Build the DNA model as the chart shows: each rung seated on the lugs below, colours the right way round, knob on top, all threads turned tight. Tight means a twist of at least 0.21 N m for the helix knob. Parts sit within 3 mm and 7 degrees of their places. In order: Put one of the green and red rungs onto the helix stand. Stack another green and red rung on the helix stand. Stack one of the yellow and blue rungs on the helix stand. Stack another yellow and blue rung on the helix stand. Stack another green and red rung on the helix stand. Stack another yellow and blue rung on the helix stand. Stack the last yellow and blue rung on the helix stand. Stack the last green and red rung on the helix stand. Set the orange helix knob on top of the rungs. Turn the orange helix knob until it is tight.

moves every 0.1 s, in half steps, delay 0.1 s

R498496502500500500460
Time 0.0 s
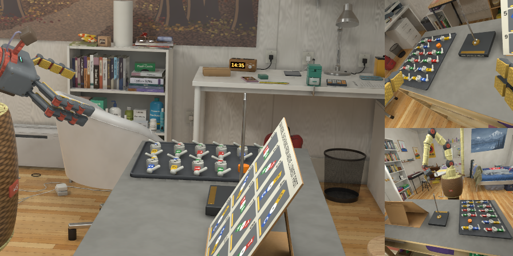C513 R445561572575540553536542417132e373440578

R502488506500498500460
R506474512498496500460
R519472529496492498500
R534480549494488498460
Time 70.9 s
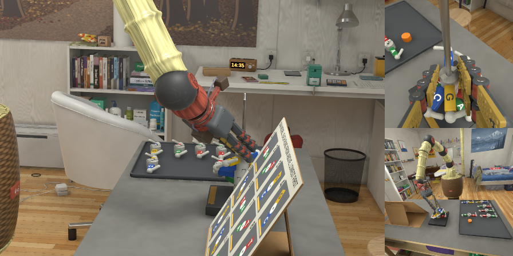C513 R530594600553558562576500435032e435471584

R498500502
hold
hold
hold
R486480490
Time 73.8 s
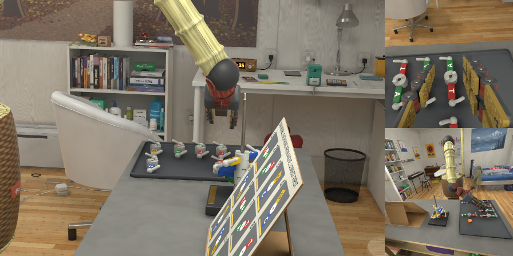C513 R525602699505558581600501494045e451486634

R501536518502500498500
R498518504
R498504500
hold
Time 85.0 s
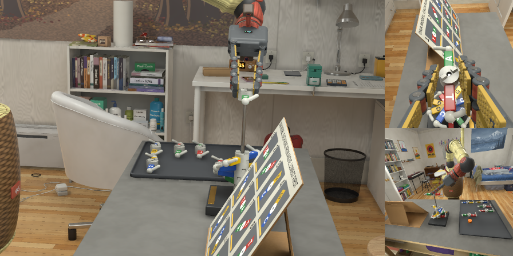C513 R531560604494558419400500508030e437488639

R498532498
R496552498
R496572498
R496584498
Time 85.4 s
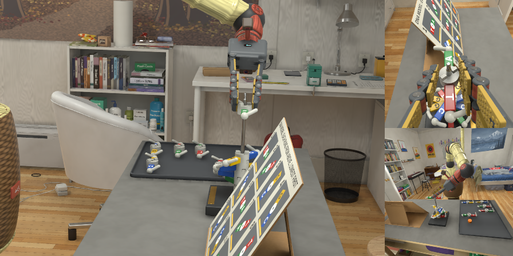C513 R531571604493558419400500508030e439494640

R496582498
R496566498
R496548498
R496530498
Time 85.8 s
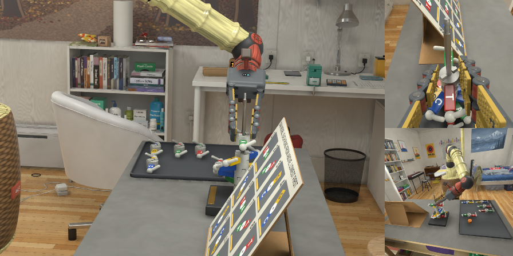C513 R531587604493557418400500508030e442502640

R496520498502500500514
R496508498
R496502498
hold
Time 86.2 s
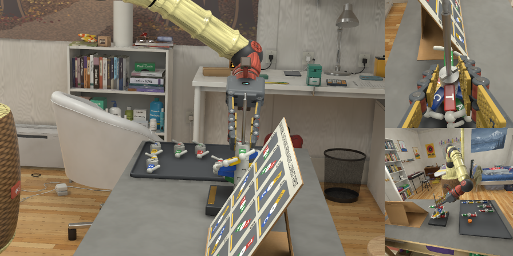C513 R531589604493558419400500508030e443503640

R496498498500500500500
hold
hold
R498496498
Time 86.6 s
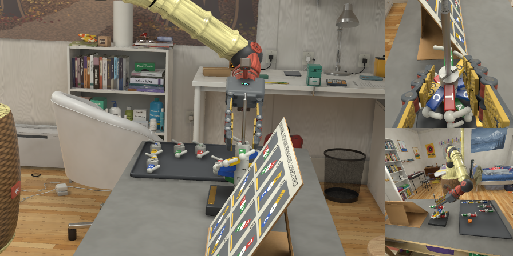C513 R531590604493558419400500508045e443503640

hold
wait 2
R498480512
R499464530
R502444554500498500500
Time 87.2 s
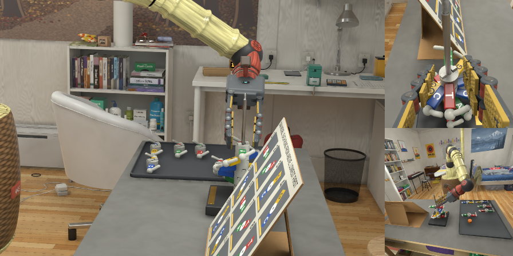C513 R532586608494558419400500508045e442502642

R500436568500494500500
R495440582500482500500
R487456588500470500500
R479474585500456500500
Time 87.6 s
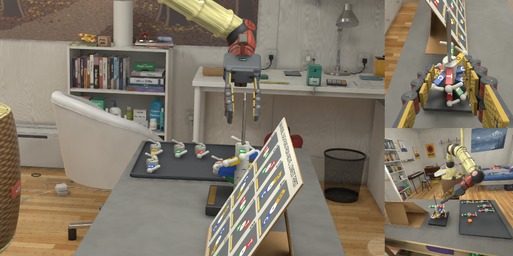C513 R531576625504558418400500495045e436494649

R477488577500446500500
R474498569502440500500
R472502565502438500500
R472502563502436502500
